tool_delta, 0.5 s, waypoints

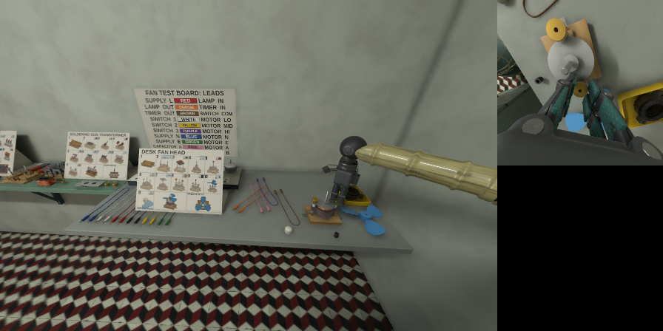R 384 450 572, 0 100 0, 64 0 77, 22. Base. Camera 559, 0 46 89, 100 0 0

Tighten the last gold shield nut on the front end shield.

R500500500500501618492 B500500500
